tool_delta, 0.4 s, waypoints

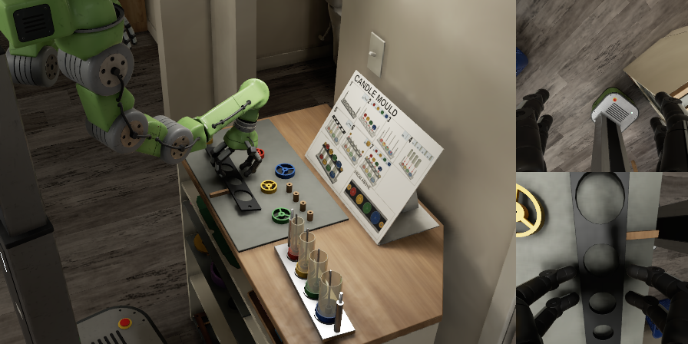R -69 1167 1508, -24 97 -9, -89 -26 -37, 58, tips 19 -37 137, 18 37 137, -18 37 137, -18 -37 137. L -459 952 1901, 0 100 0, 95 0 -32, 126, tips 18 74 147, 18 -74 147, -18 -74 147, -18 74 147. Base. Camera 1200, 0 61 79, 100 0 0

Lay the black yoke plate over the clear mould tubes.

R500501513500500500499t500500500i500500499m500500500r500501500 L499500500500500500500 B500500500
